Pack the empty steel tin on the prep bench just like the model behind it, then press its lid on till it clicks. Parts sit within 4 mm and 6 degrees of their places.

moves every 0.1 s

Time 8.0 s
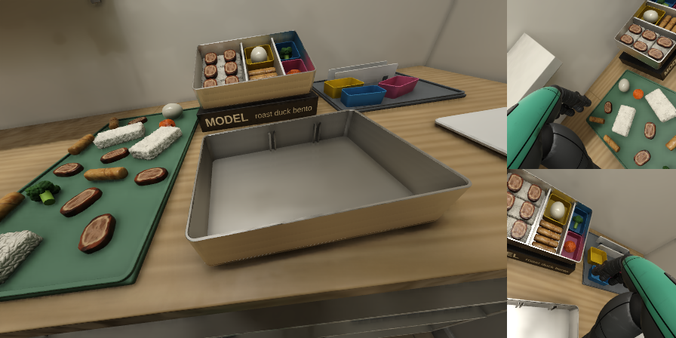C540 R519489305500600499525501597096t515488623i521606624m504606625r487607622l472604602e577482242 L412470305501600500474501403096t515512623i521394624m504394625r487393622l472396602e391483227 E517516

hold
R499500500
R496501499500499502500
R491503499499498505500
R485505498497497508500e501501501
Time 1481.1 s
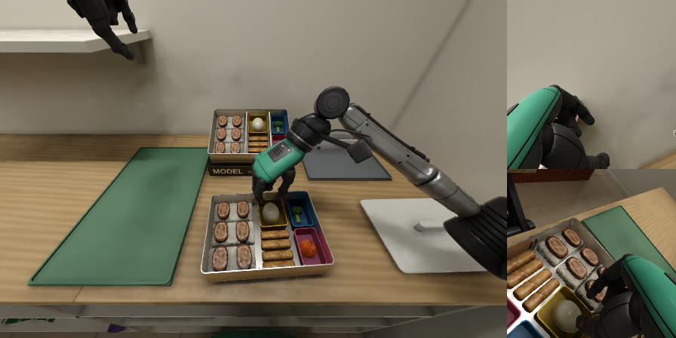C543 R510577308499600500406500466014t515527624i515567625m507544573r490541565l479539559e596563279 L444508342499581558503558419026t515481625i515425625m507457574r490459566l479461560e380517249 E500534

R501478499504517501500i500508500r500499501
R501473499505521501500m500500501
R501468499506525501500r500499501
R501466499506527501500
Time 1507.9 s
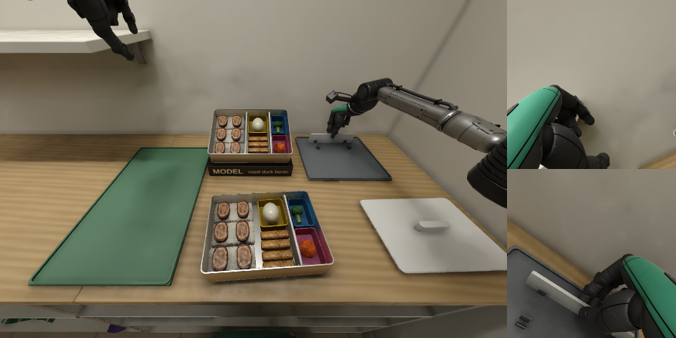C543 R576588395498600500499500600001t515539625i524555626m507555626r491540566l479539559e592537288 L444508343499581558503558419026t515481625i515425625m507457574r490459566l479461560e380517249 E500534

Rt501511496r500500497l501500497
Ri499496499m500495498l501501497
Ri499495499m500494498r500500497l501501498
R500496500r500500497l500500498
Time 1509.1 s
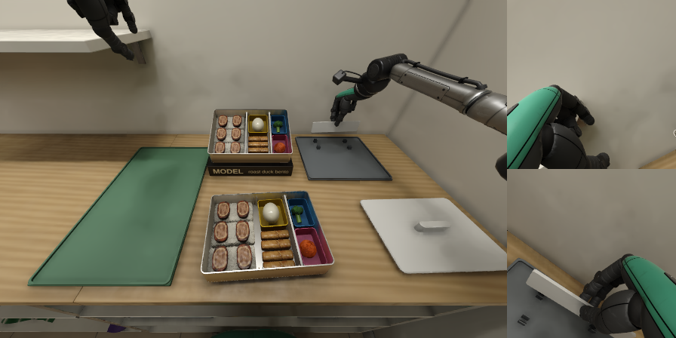C543 R574574391499600500493500600000t515540625i524555626m506555626r490541558l479541553e595530286 L444508342499581558503558419026t515481625i515425625m507457574r490459566l479461560e380517249 E500534

R477499463500483500500
R471499454499480500500e532499473
R467500448499477501500
R465500445499475501500
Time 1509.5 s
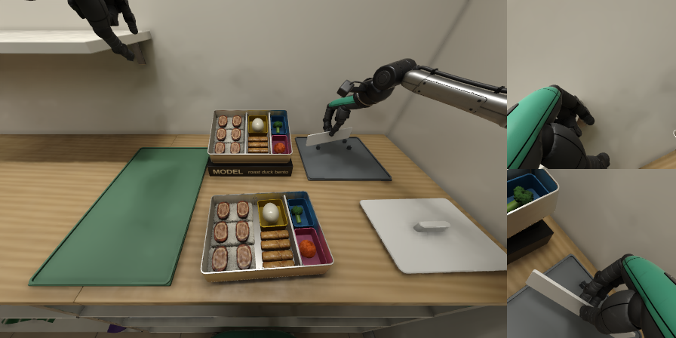C543 R562574372499600500465499594000t515540625i523555625m506555626r490541558l479541553e608531276 L444509343499581558503558419026t515481625i515425625m507457574r490459566l479461560e380517249 E500534

R464500444499475501500
R464500444499475500500
R464500444499475500500e514502482
R464500445499475501500e511501485
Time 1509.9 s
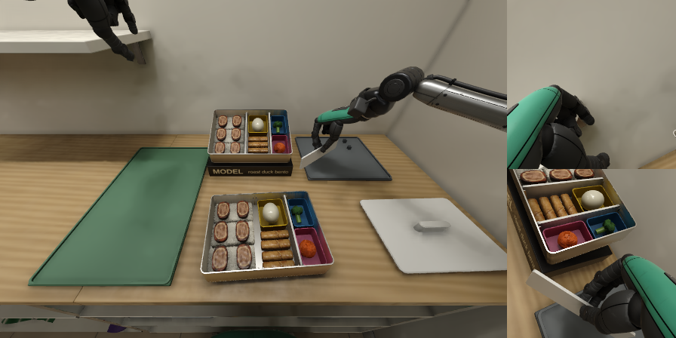C543 R548574349500600500435500576000t515540625i523555625m506555626r490541558l479541553e616532266 L444508342499581558503558419026t515481625i515425625m507457574r490459566l479461560e380516249 E500534

R463500445499474501500e508500488
R461500446499474501500
R459500447499474500500
R458500448499475500500
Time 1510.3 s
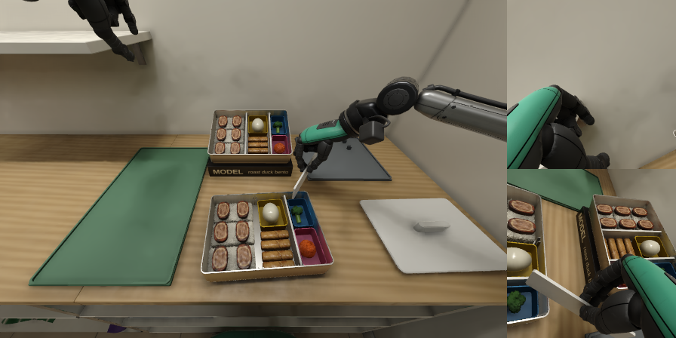C543 R532574327500600500412500548000t515540625i523555625m506555626r490541558l479541553e618533263 L444509343499581558503558419026t515481625i515425625m507457574r490459566l479461560e380517249 E500534

R456500450499475500500
R454500453499475501500e490499515
R452500454499475501500e485498521
R455500458499477500500e483499523
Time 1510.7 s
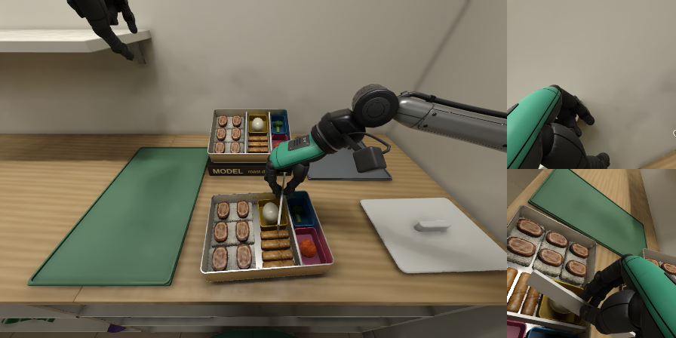C543 R514574307500600499401500515000t515540625i523555625m506555626r490541558l479541553e614532268 L444508342499581558503558419026t515481625i515425625m507457574r490459566l479461560e380516249 E500534

R461500463499480500500e480499523
R469500471499484501500
R476500478500488501500
R485500486500492501500
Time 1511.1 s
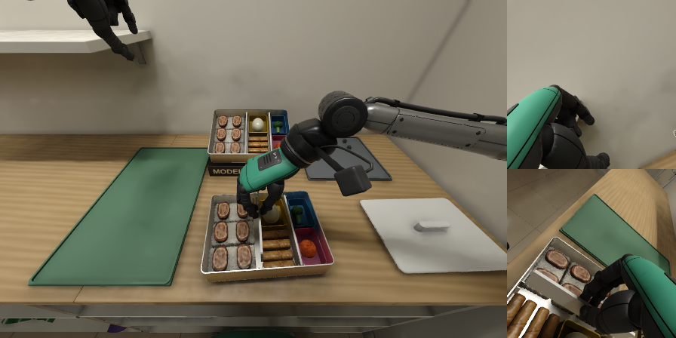C543 R502574296500600499400500494000t515540625i523555625m506555626r490541558l479541553e607532276 L444509343499581558503558419026t515481625i515425625m507457574r490459566l479461560e380517249 E500534

hold
R499500499
hold
hold
R502501500499500501500
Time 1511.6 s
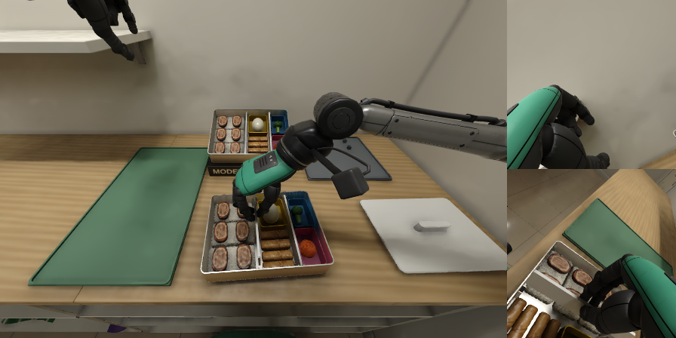C543 R502574295499600499400499492000t515540625i523555625m506555626r490541558l479541553e606533277 L444509343499581558503558419026t515481625i515425625m507457574r490459566l479461560e380517249 E500534

R503502500499500502500
R503502501499500503500
R503503500
R502504500
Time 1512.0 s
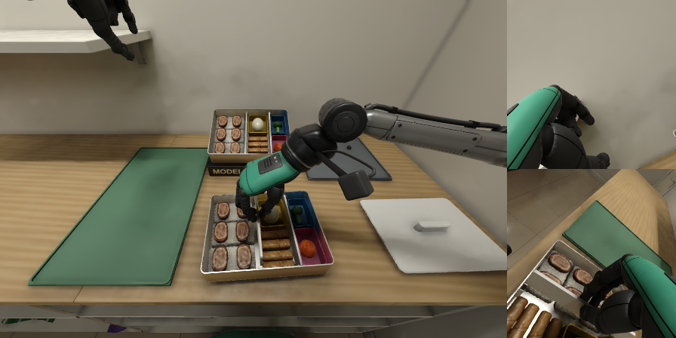C543 R503575295496600497400496492000t515540625i523555625m506555626r490541558l479541553e608534276 L444508343499581558503558419026t515481625i515425625m507457574r490459566l479461560e380517249 E500534

R500505500
R499504500
R500504500
hold
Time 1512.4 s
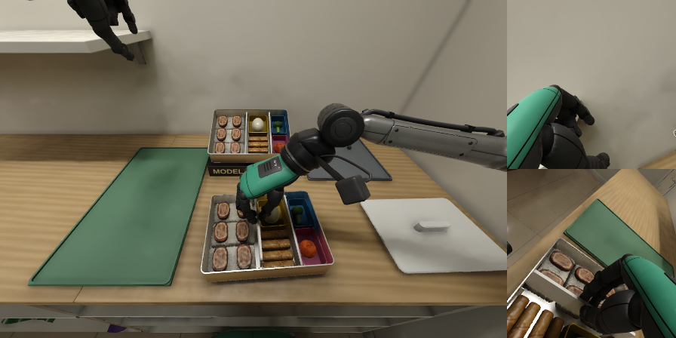C543 R503577296496600497400496492000t515540625i523555625m506555626r490541558l479541553e608535276 L444509343499581558503558419026t515481625i515425625m507457574r490459566l479461560e380517249 E500534

hold
hold
R500499500500499501500
hold
R500500499500500501500
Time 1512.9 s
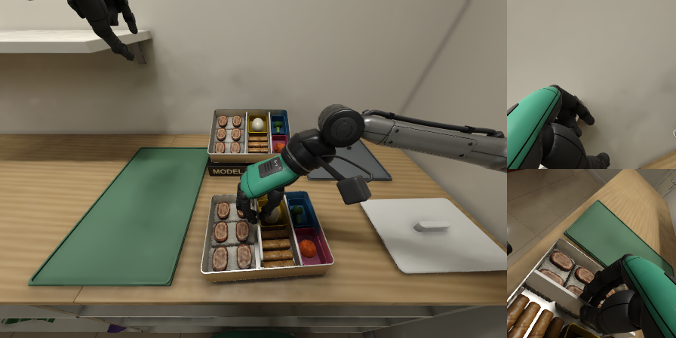C543 R503577296495600497401495491000t515540625i523555625m506555626r490541558l479541553e608535276 L444509343499581558503558419026t515481625i515425625m507457574r490459566l479461560e380517249 E500534

R500503499
R500505499
R500506500
R500506500
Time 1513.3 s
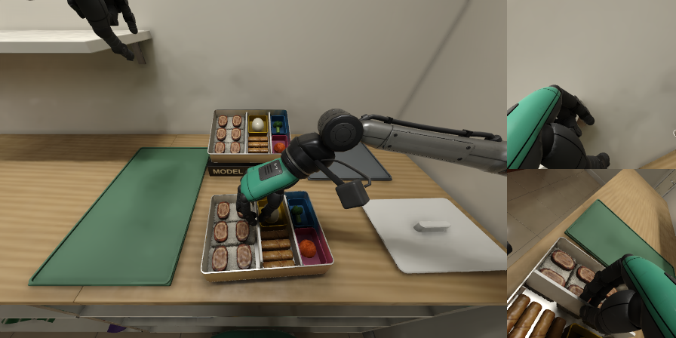C543 R503579295495600497401495491000t515540625i523555625m506555626r490541558l479541553e608536275 L444509343499581558503558419026t515481625i515425625m507457574r490459566l479461560e380517249 E500534

R500506500
R500505499
R500505500
R500505500
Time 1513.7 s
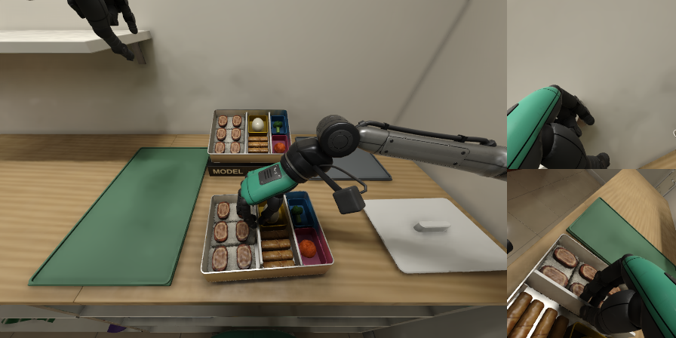C543 R503581295495600497401495491000t515540625i523555625m506555626r490541558l479541553e608537275 L444509343499581558503558419026t515481625i515425625m507457574r490459566l479461560e380517249 E500534

R500506500
R500506500
R500506500
R500506500
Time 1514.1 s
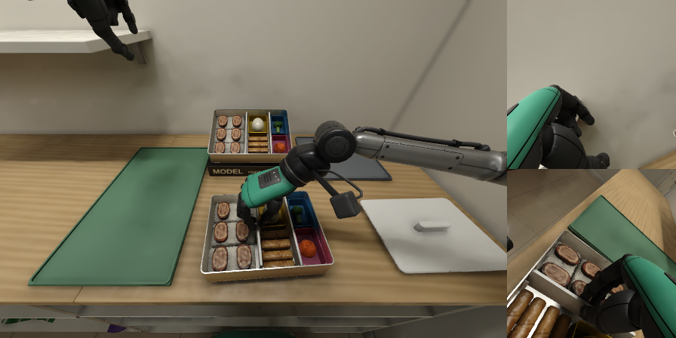C543 R502584296495600497401495491000t515540625i523555625m506555626r490541558l479541553e608538275 L444509343499581558503558419026t515481625i515425625m507457574r490459566l479461560e380517249 E500534

R500506499
R500505499
R500505500
R500504500
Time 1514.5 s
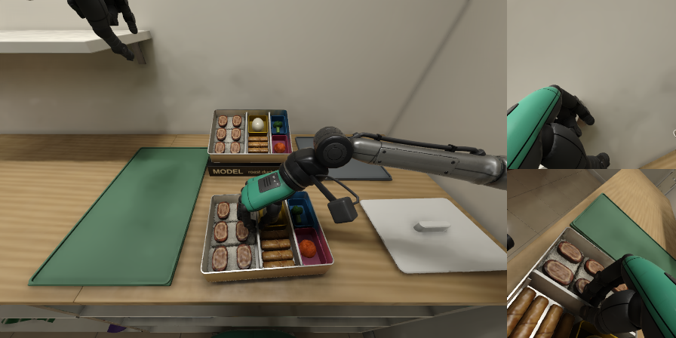C543 R502586295495600497401495491000t515540625i523555625m506555626r490541558l479541553e608539275 L444508343499581558503558419026t515481625i515425625m507457574r490459566l479461560e380517249 E500534

hold
hold
Rt501508498m500496498r500501499
Rt500504499i500498499m500498499r500501500
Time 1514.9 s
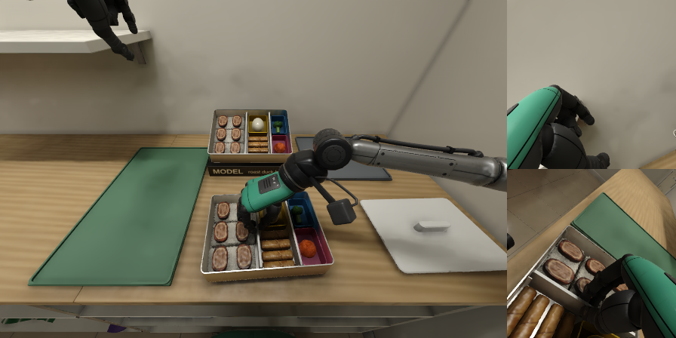C543 R502587295495600497401495491000t515540625i523555625m507555626r490542557l479541553e608540275 L444509343499581558503558419026t515481625i515425625m507457574r490459566l479461560e380517249 E500534

Rt500501500i500501500m500501500r500499500
Rt500499500r500499500
Rt500498500i500502500m500502500
Rt500498500i500502500m500502500
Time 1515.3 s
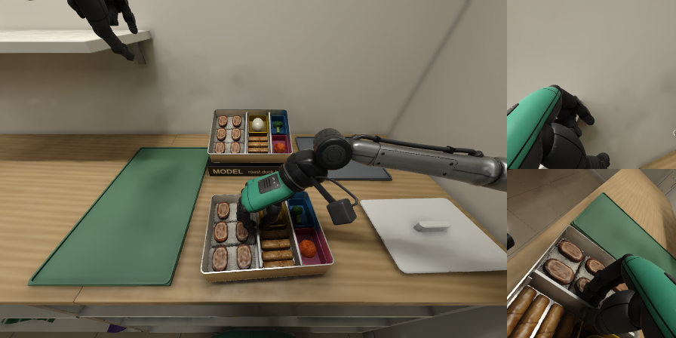C543 R502587295495600497401495491004t515538625i524557626m507557626r490541558l479541553e608540275 L444509343499581558503558419026t515481625i515425625m507457574r490459566l479461560e380517249 E500534

Rt500497500i500503500m500503500
R500500500t500494500i500504500m500505500r500500503l500499502
Rr500499504l500499504
Rm500502500l500499503
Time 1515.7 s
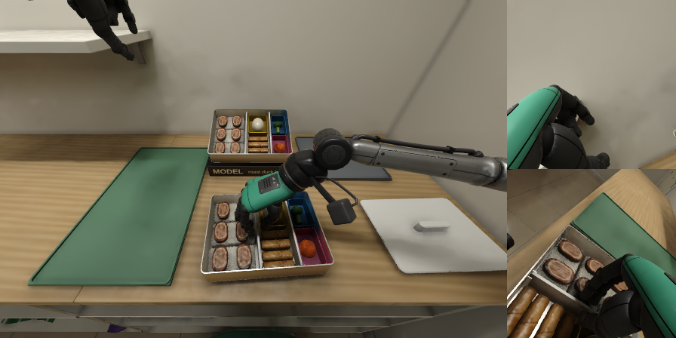C543 R502587296495600497401495491014t515533625i524561625m507562626r490540561l478540555e608540275 L444509343499581558503558419026t515481625i515425625m507457574r490459566l479461560e380517249 E500534

hold
Rr500500502l500500502
hold
Rr500500502
Rr500500502l501500502
Rr500500502
Rr500500502
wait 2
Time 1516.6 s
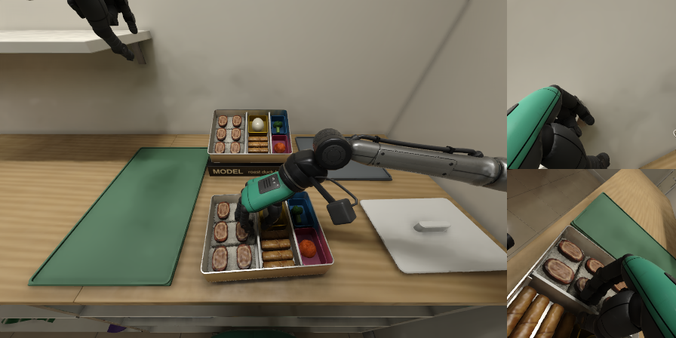C543 R502587295495600497401495491015t515532625i524561625m507562626r490540566l479540559e608540275 L444509343499581558503558419026t515481625i515425625m507457574r490459566l479461560e380517249 E500534

Re500514499
Re498526498
R500501499e497531497
Re495529497
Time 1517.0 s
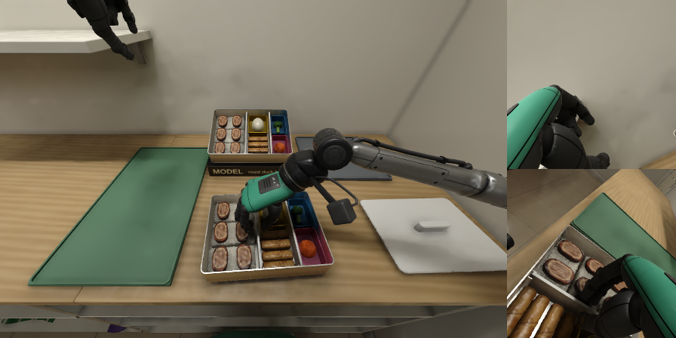C543 R502587295495600497401495492015t515532625i524561626m507561626r490540566l479540559e608548274 L444508343499581558503558419026t515481625i515425625m507457574r490459566l479461560e380517249 E500534

Re494530497
Re492530496
Re490531496
R500500499500499500500e488531495
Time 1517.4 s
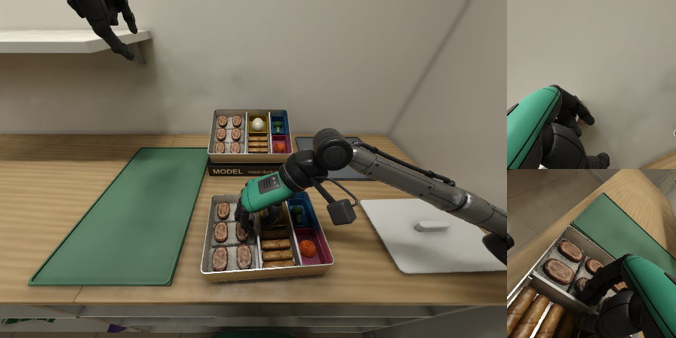C543 R502587296495600497401494492015t515532625i524561626m507561626r490540566l479540559e605560273 L444508342499581558503558419026t515481625i515425625m507457574r490459566l479461560e380516249 E500534

Re489527495
hold
hold
hold
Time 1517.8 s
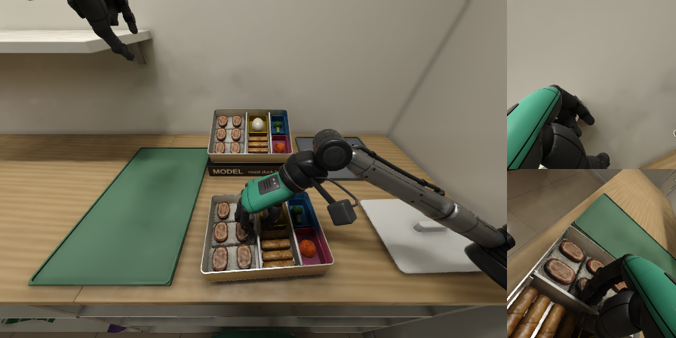C543 R503587295495600497401494491015t515532625i524561626m507561626r490540566l479540559e602567271 L444509343499581558503558419026t515481625i515425625m507457574r490459566l479461560e380517249 E500534

R499493501500501499500
R499486501500501498500
R499480500500500496500
R499479500501500496500
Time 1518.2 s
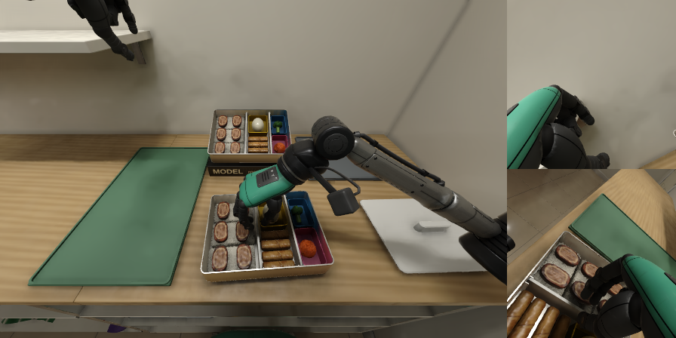C543 R502581296498600498400498491015t515532625i524561626m507561626r490540566l479540559e600565274 L444509343499581558503558419026t515481625i515425625m507457574r490459566l479461560e380517249 E500534

R500486500
hold
hold
R500499500
hold
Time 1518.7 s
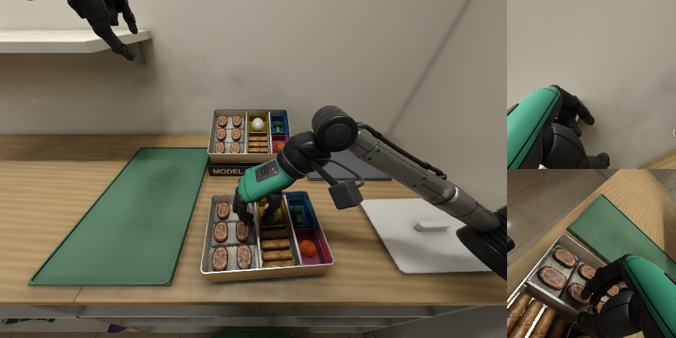C543 R502579296499600498400499492015t515532625i524561626m507561626r490540566l479540559e599563276 L444509343499581558503558419026t515481625i515425625m507457574r490459566l479461560e380517249 E500534

B496503500
B490509500
B482516500
B475522500
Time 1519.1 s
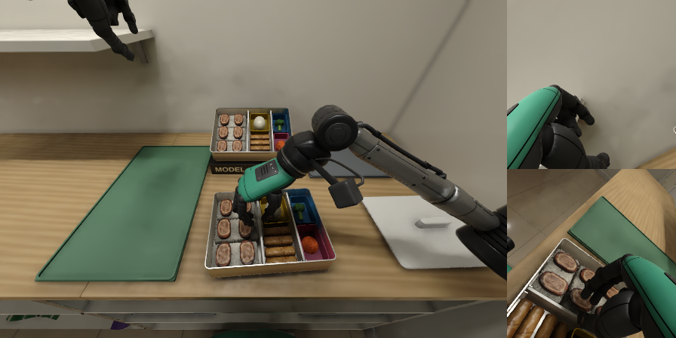C543 R502579295499600498400499492015t515532625i524561626m507561626r490540566l479540559e598563275 L444509343499581558503558419026t515481625i515425625m507457574r490459566l479461560e379516248 E500534

B468527500
B464531500
B461533500
B460534500
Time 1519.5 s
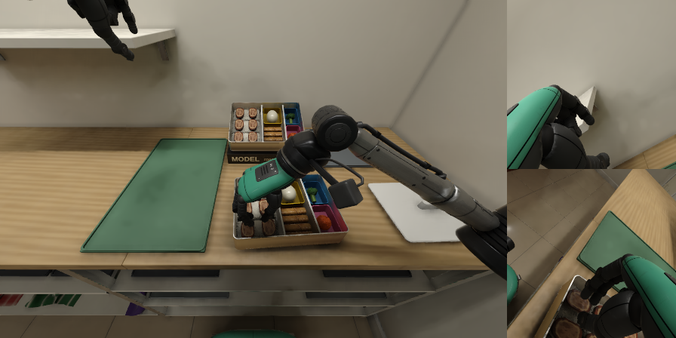C543 R502579296499600498400499492015t515532625i524561626m507561626r490540566l479540559e599563276 L444508343499581558503558419026t515481625i515425625m507457574r490459566l479461560e380517249 E500534

B460534501
B462533501
R500500500 B464531500
B469527500
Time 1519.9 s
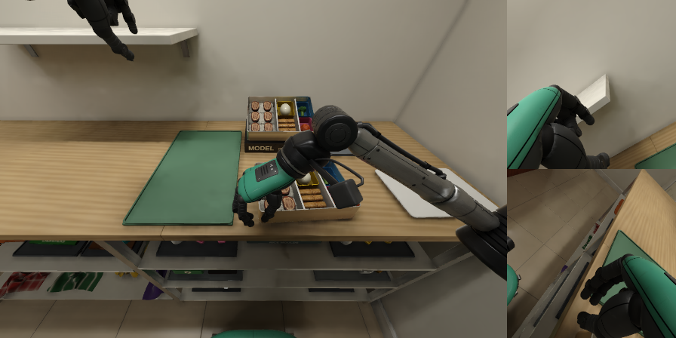C543 R502579296500600498400499492015t515532625i524561626m507561626r490540566l479540559e599563277 L444508343499581559503559419026t515481625i515425625m507457574r490459566l479461560e381517250 E500534

B475521500
B482515500
B489509500
hold
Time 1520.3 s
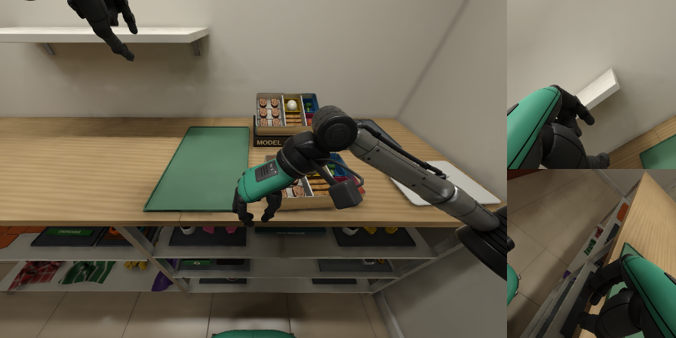C542 R502579296500600499400500492015t515532625i524561626m507561626r490540566l479540559e599563277 L444508343499581559503559419026t515481625i515425625m507457574r490459566l479461560e381517250 E500534

hold
hold
hold
hold
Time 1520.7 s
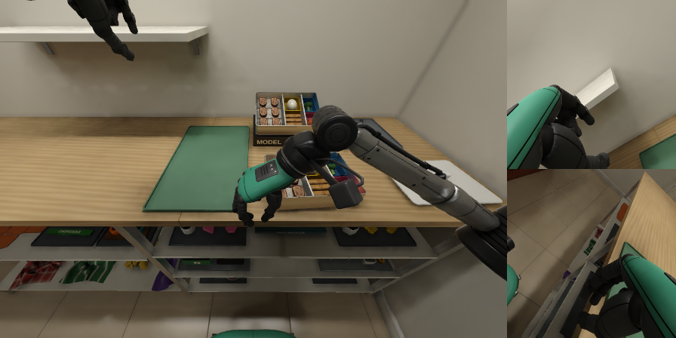C543 R502579296499600498400499492015t515532625i524561626m507561626r490540566l479540559e599563276 L444509343499581558503558419026t515481625i515425625m507457574r490459566l479461560e380517249 E500534

R499487499
R500474500t500494500i500506500m500506500
R501460501t500492500i500508500m500508500
R505452500
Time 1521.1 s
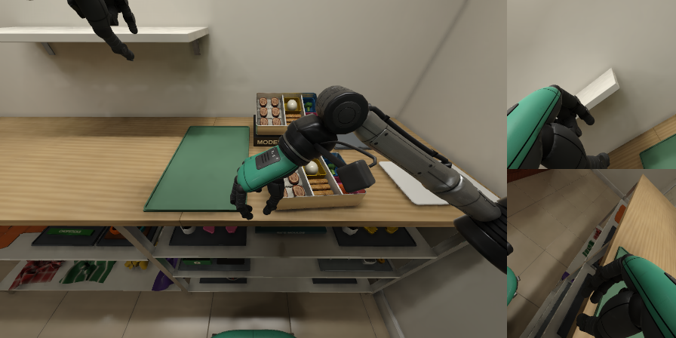C543 R503570296499600498400499492023t515528625i524566625m507566626r490540566l479540559e597560279 L444508343499581558503558419026t515481625i515425625m507457574r490459566l479461560e380517249 E500534

R518448500
R534453501
R550468501
R561484501
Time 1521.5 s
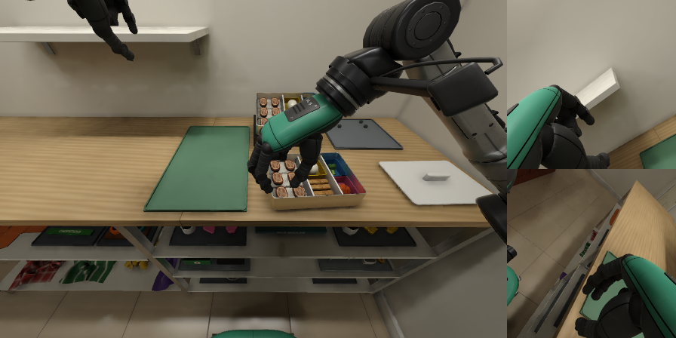C543 R515551296499600499400499492030t515524625i524569626m507569626r490540566l479540559e602552278 L444509343499581558503558419026t515481625i515425625m507457574r490459566l479461560e381517249 E500534

R566495502499500500500
R567499502
R567500504e535491453
R567501506
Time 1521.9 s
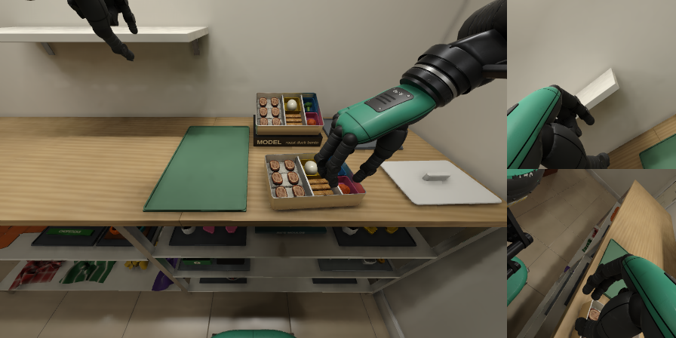C543 R542550298499600499400499492030t515524625i524569626m507569626r490540566l479540559e618550261 L444509343499581558503558419026t515481625i515425625m507457574r490459566l479461560e380517249 E500534

R566501510
R565501515499502499500
R564501521499510499500
R563501524500518499500
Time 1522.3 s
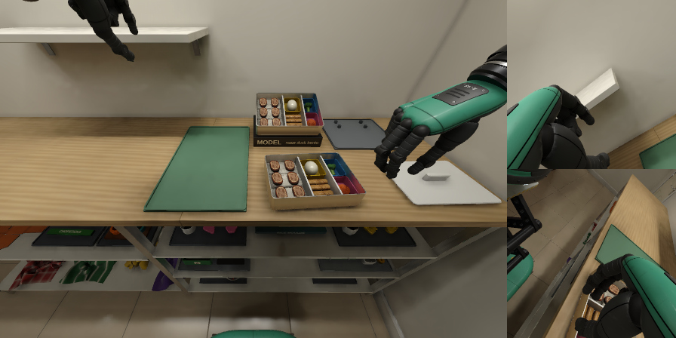C543 R568550304498600498400498497030t515524625i524569626m507569626r490540566l479540559e625545247 L444509343499581558503558419026t515481625i515425625m507457574r490459566l479461560e380517249 E500534

R562501527500524499500
R561501529500528499500
R560502530500529499500
R560502531500529498500
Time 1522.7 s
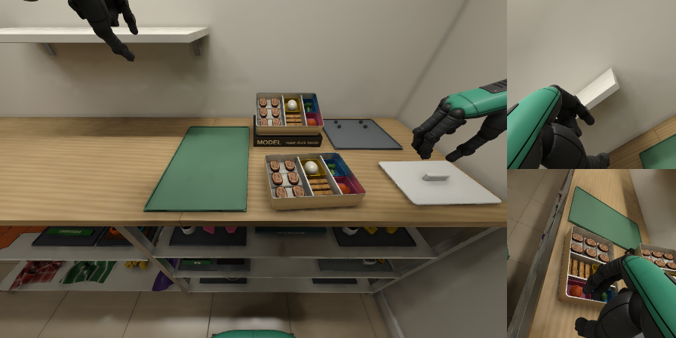C543 R592550316498600498406498533030t515524625i524569626m507569626r490540566l479540559e628540239 L444509343499581558503558419026t515481625i515425625m507457574r490459566l479461560e380517249 E500534

R561502531500529498500
R560502531500530499500
R560501530501530499500
R560502530500529498500e495501516
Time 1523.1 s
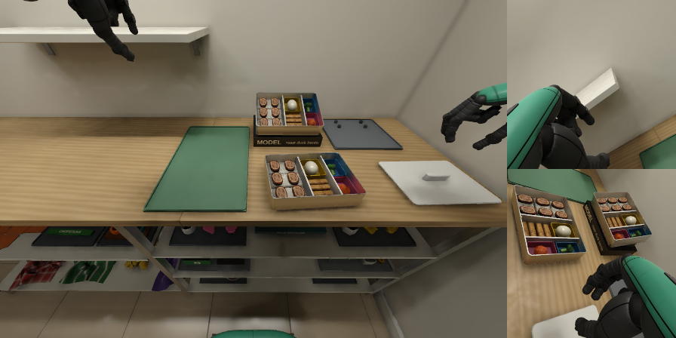C543 R616550328497600499427499568030t515524625i524569626m507569626r490540566l479540559e627541243 L444509343499581558503558419026t515481625i515425625m507457574r490459566l479461560e380517249 E500534

R559507530500529498500
R556515529500530498500
R546533524500530498500
R534547517500529498500
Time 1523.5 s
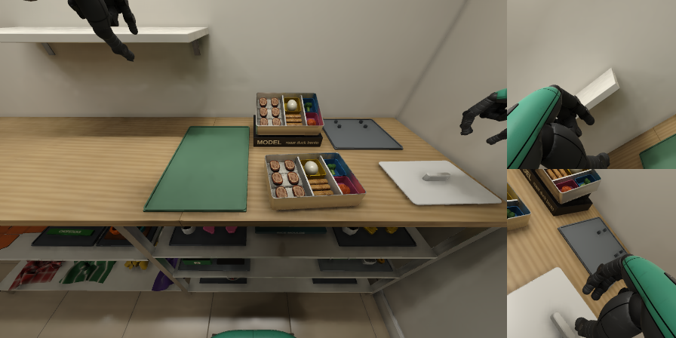C543 R638556340497600500460499592030t515524625i524569626m507569626r490540566l479540559e625542248 L444509343499581558503558419026t515481625i515425625m507457574r490459566l479461560e380517249 E500534

R520553509500526498500
R508549503501522498500
R502539501501517499500
R500528500500512499500
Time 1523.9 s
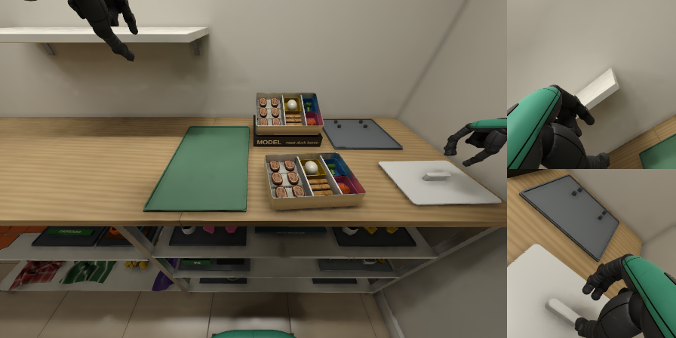C543 R643575343498600500491499600030t515524625i524569626m507569626r490540566l479540559e628542239 L444509343499581558503558419026t515481625i515425625m507457574r490459566l479461560e380517249 E500534

R500516500500506499500
hold
hold
R500499500500500500500
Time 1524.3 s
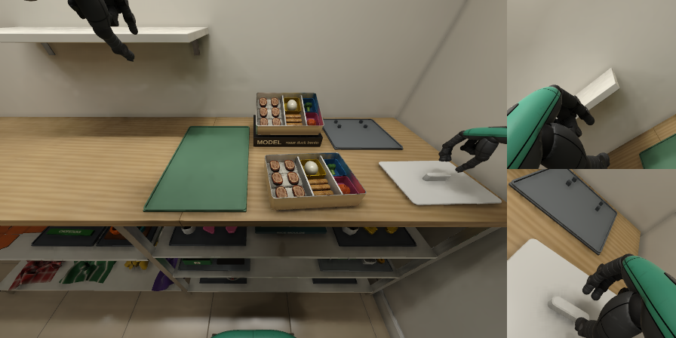C543 R643579343499600500496500600030t515524625i524569626m507569626r490540566l479540559e628542237 L444509343499581558503558419026t515481625i515425625m507457574r490459566l479461560e380517249 E500534

hold
R500501500 L500500500
R499506502
R498512503
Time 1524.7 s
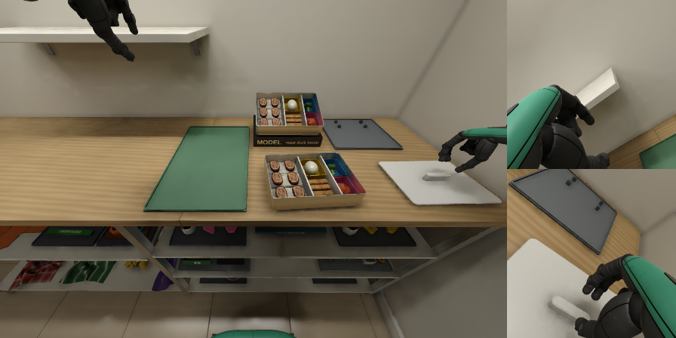C543 R643580343499600500496500600030t515524625i524569626m507569626r490540566l479540559e628542238 L444509343499581558503558419026t515481625i515425625m507457574r490459566l479461560e380517249 E500534

R498518502
R499521501
R500521500
R500520500
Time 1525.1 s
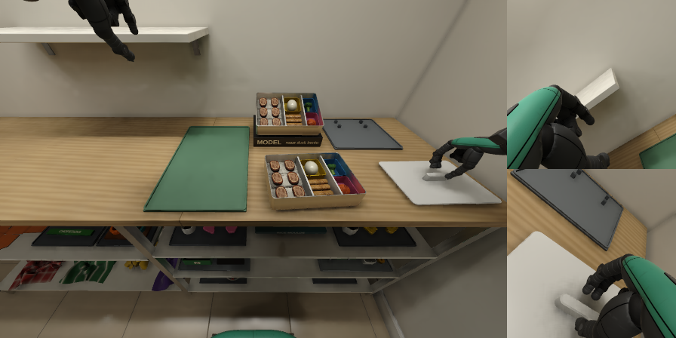C543 R642588344499600500496500600030t515524625i524569626m507569626r490540566l479540559e628544238 L444509343499581558503558419026t515481625i515425625m507457574r490459566l479461560e380517249 E500534

R500516500
R499512500
hold
hold
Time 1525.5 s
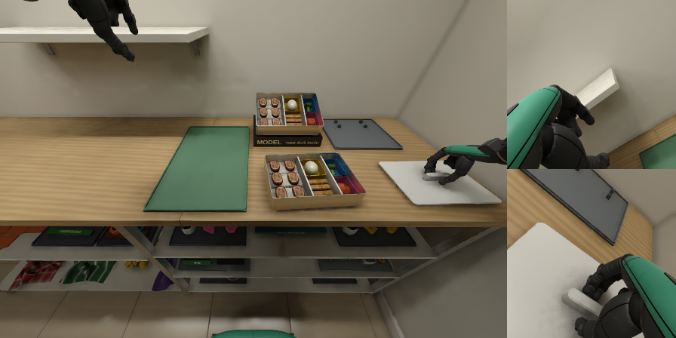C543 R642593343499600500496500600030t515524625i524569626m507569626r490540566l479540559e628545237 L444509343499581558503558419026t515481625i515425625m507457574r490459566l479461560e380517249 E500534

R500499500
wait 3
Rt500508500i500494500m500494500
hold
Rt500508500i500494500m500494500
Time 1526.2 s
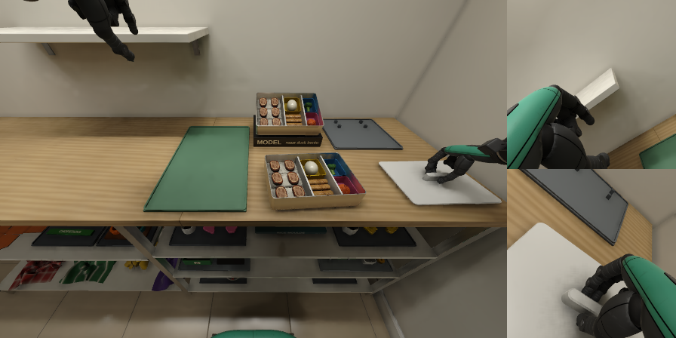C543 R642593344499600500496500600019t515531625i524564626m507564626r490540566l479540559e628545237 L444509343499581558503558419026t515481625i515425625m507457574r490459566l479461560e380517249 E500534

Rt500507499i500494499m500494499
Rt500506500i500494500m500494500
Rt500501499i500495500m500494500
Rt501506498i499498499m499498499
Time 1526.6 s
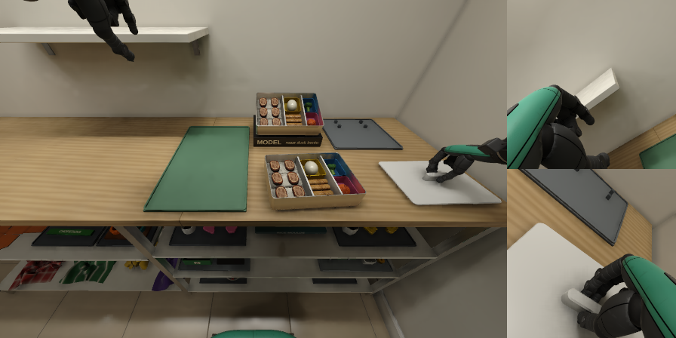C543 R642593344499600500496499600013t515532625i524560626m507560626r490540566l479540559e628545237 L444509343499581558503558419026t515481625i515425625m507457574r490459566l479461560e380517249 E500534

Rt502515495i499495498m499495497r500501498l500500498
Rt502524491i498493496m499493495r500500497
Rt502523491i498491496m500491495l501500497
Ri498490496m500490495r500500497
Rt502521492r500500497l501500498
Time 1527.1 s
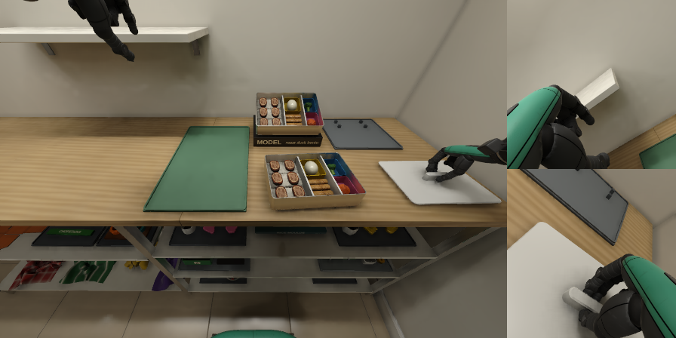C543 R642593344499600500496500600011t515535624i523561625m507561625r490540562l479540556e628545237 L444509343499581558503558419026t515481625i515425625m507457574r490459566l479461560e380517249 E500534

Rl500500498
Rr500500497l500500498
hold
Rr500501497l500501498
hold
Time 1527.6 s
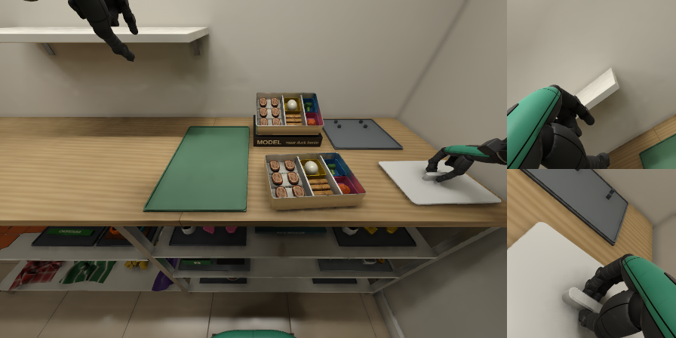C543 R642593344499600500496500600011t515535624i523561625m507561625r491540558l479540553e628545237 L444509343499581558503558419026t515481625i515425625m507457574r490459566l479461560e380517249 E500534

R500498500
Rr499501499l500501498
hold
hold
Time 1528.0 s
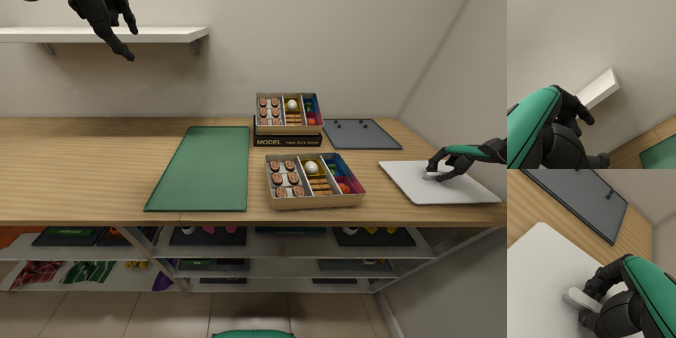C543 R642593344499600500496500600011t515535624i523561625m507561625r490541557l478541551e628545237 L444509343499581558503558419026t515481625i515425625m507457574r490459566l479461560e380517249 E500534

R500493500r500501499
R500486499
R500477499
R499471499
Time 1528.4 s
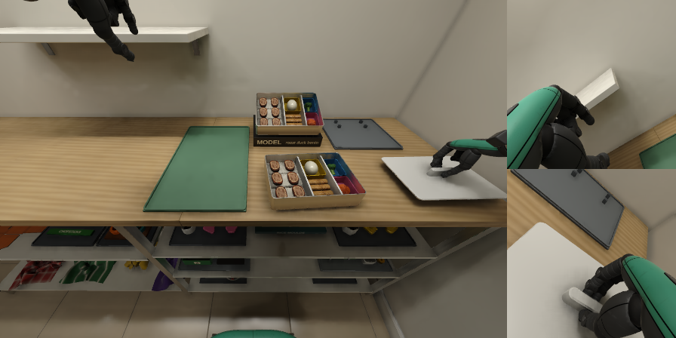C543 R642587343499600500496500600011t515535624i523561625m507561625r490542556l478542551e628544237 L444509343499581558503558419026t515481625i515425625m507457574r490459566l479461560e380517249 E500534

R500469500
R500471500499500500500
R500471500
R499468499
